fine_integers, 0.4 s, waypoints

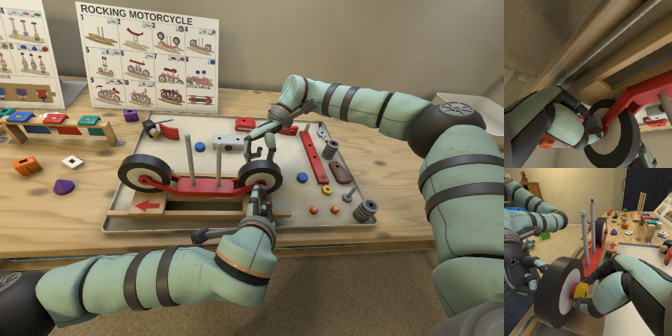R 519 -229 98, -70 20 -69, 35 93 -8, 11, tips 13 22 104, 13 55 105, 5 37 57. L 455 -206 91, 91 -41 5, 18 50 85, 9, tips 15 -24 104, 13 -53 105, 5 -38 52. Base. Head -25 31. Camera 237 -39 453, 58 -36 -73, -39 -91 13
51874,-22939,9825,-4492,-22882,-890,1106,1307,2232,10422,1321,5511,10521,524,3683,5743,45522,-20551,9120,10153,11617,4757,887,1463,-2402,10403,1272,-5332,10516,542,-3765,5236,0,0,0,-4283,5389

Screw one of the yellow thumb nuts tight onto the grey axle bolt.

52040,-22717,9756,-7330,-20485,6837,0,1672,5224,9072,1805,2493,9109,527,3686,5390,45636,-20492,9234,14002,8738,9019,0,1563,-5398,9004,1863,-2386,9025,538,-3770,5231,-23,47,5,-4261,5389
